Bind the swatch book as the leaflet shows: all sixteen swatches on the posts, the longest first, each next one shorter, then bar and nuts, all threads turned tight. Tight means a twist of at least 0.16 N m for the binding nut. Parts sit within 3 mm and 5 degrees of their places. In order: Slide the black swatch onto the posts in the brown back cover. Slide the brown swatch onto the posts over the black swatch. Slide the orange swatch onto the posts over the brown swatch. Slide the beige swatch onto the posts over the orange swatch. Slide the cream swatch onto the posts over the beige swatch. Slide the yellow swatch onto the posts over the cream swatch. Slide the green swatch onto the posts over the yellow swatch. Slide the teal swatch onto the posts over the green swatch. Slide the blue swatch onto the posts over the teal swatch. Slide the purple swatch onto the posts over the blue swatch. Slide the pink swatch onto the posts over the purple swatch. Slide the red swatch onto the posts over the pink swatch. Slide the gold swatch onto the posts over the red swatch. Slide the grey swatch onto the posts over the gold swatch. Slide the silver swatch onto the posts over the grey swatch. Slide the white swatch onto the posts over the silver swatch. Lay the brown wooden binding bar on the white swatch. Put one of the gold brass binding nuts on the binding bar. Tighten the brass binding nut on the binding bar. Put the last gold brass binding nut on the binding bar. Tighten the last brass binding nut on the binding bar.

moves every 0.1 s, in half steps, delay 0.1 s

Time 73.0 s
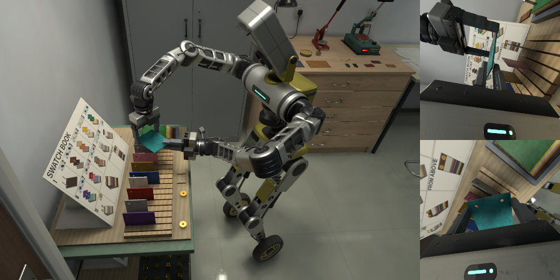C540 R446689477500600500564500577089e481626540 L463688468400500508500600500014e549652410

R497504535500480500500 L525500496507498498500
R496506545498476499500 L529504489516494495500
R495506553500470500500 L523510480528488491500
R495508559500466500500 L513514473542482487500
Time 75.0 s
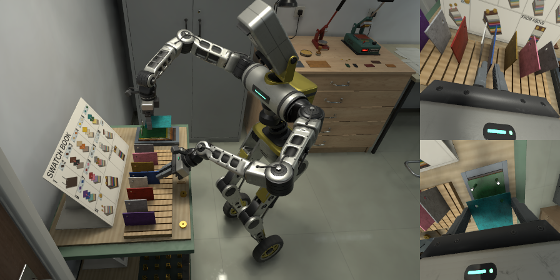C540 R442700516500600500492500600089e477629577 L459707442418558493491500600014e561663403

L488506498
hold
L500502500
hold
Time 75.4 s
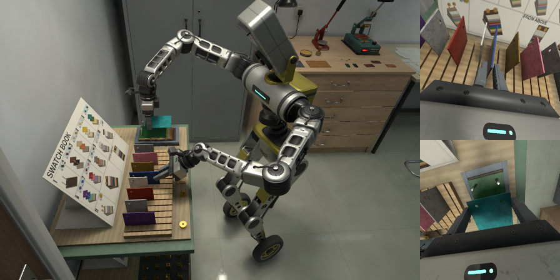C540 R442700516500600500492500600089e477629577 L457708442418557493492500600014e559664404

hold
R490500499 L500500500500500500486
R477500499
R469502498
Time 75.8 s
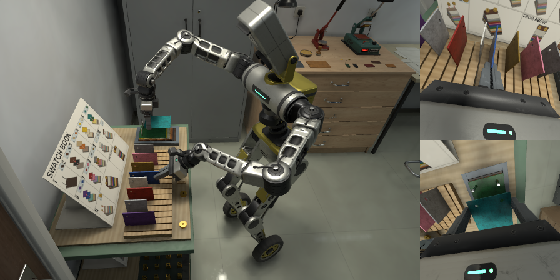C540 R441700516500600500492500600089e476629577 L457709442418557493492500600002e559664404

R467504497 L500498500
R475508498 L500494500
R485510499e498500487 L500486500
R494510500 L502468501
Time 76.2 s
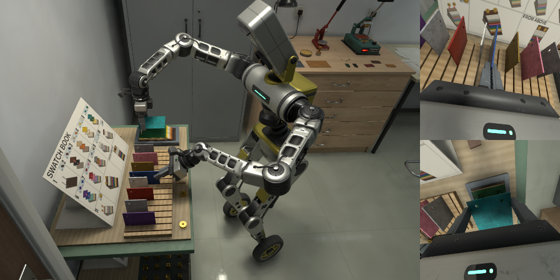C540 R435701516501600500492500600089e475631573 L457708442418558493492500600002e559664404

R498510499 L504450501e502468494
R500518500 L510434501e508454490
R500526500 L516428501
R500532500 L522428503498500499500
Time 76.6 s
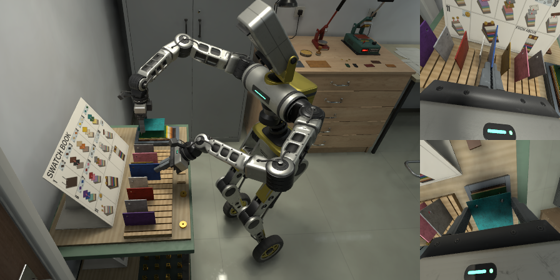C540 R434705516500600500492500600089e475632572 L458696442418557493492500600002e560657402

R500534500 L524432504495502503500
R500532500 L523446512484506505500
R500526500500500500521 L521466520472512509500
R500514500 L514488528460516514500
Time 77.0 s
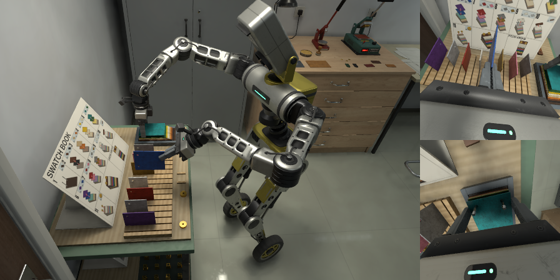C540 R434712516500600500492500600089e474635572 L464683444417555491495509600002e563650401

L506504532453518516500e482496511
R500490500 L500510538446522518500
R500474500 L496512539441524518500
R500452500 L496514539437526519500
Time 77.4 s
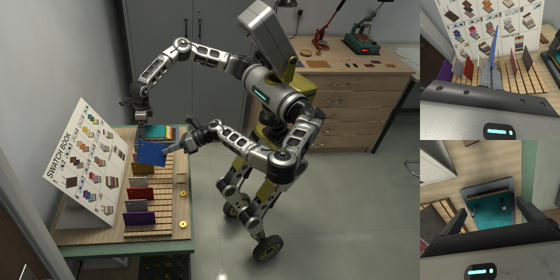C540 R434711516500600500492500600110e474636572 L465684451409540486506545589002e560649402

R501434496 L496512539435526523500
R505420485500508500500 L494512538435526523500e472506520
R508416469500518500500 L494512538436526521500e475500519
R516422446500532500500e510460457 L492508535439526520500e477496518
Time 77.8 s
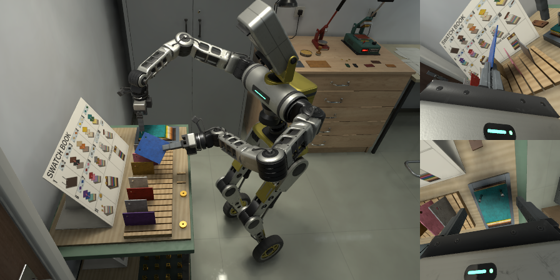C540 R435696513500600500496500600110e476630572 L463686460402519491510582556002e554651407

R522434427500542500500e510462438 L494508532441524518500e480494516
R525454411500550500500 L493504527447520518500e482494515
R527478406500554500500 L494504525455518515500e485494514
R527496408500554500500 L496504520465514509500e487490513
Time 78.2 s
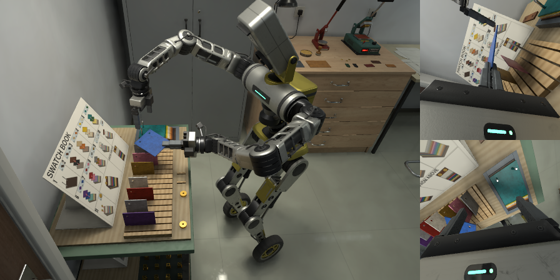C540 R440684497500600500529500596110e478623560 L462688466400504503504599516002e549650410

R525506411500552500500 L497502514477510507500
R522516427500544500500 L497502508488506504500
R516522444500532500500
R508524471499518502500
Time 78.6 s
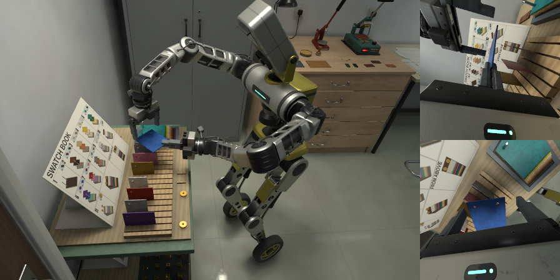C540 R445686480500600501560499580110e481624543 L461689469400500509500600500002e547649412

R501520490
R500512500
hold
hold
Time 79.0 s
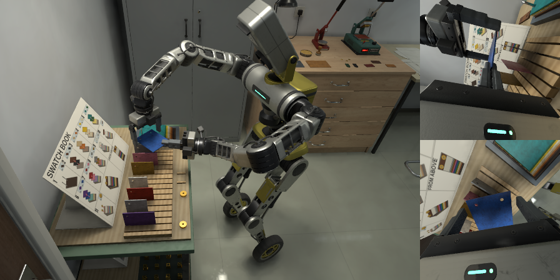C540 R446689477500600500564500577110e481626539 L461689469400500509500600500002e547649412

hold
R500498500500500500465
hold
R500500500
hold
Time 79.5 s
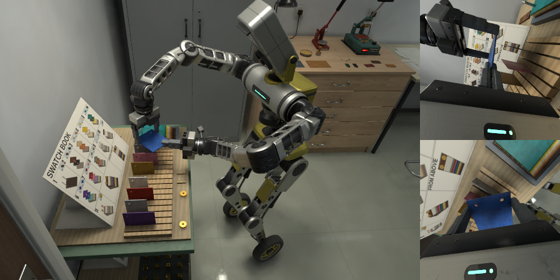C540 R446689477500600500564500577089e481626540 L461688469400500509500600500002e547649412

L500500500500500500512
R500500500
hold
hold
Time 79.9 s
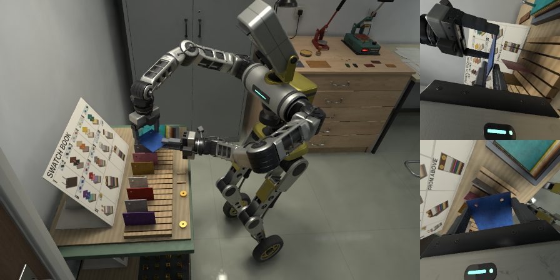C540 R446689477500600500564500577089e481626540 L461688469400500509500600500014e547649412

R500500506500496500500 L506500500
R498502518500488500500 L515500499
R497504533498480499500 L525500489504498499500
R496504545498476499500 L532504475512494496500
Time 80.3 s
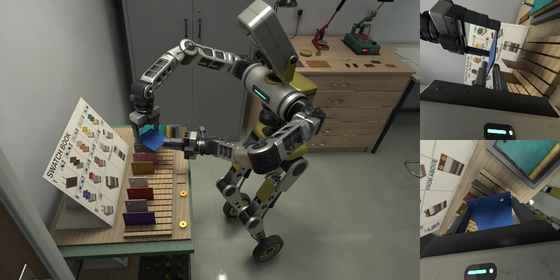C540 R445690480500600500560500580089e480626541 L463688469400500509500600501014e548649411

R495506553500470500500 L527508456524490491500
R495508559503466499500 L516512440535486489500e540506469
R496508564503464499500 L508516427545482485500e544506468
R494508568500462500500 L501518416552478484500e552510465
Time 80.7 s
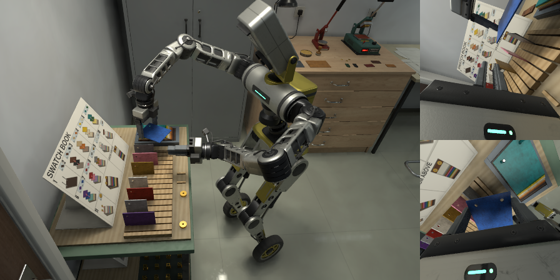C540 R444691492500600500539500592089e478625553 L468691458400506501506597522014e555651405

R494508568500462500500 L498518404559476482500e556508464
R495510566501464498500 L498520398563474481500e557500468
R494514561500466500500 L498522394564474479500
R496518556500468500500 L498522394566474478500
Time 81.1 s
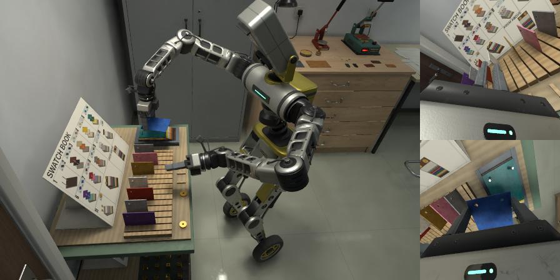C540 R443693506500600500512500599089e477625567 L468695437403522489510577564014e567652398

R497520547500472500500e498508525 L498522394566474478500e548484482
R497520539500478500500e503508530 L498522398562474479500e535476489
R497518527500486500500 L498520404557476481500e525472494
R498516512 L498516413554478482500
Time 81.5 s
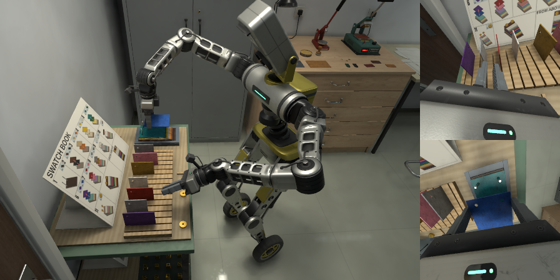C540 R442698516500600500493500600089e477627576 L468700414411543487504537593014e577649395

R499514502 L496518423547482484500
R501508498 L490518435540484486500
L484518454528488491500
L479516476514494496500
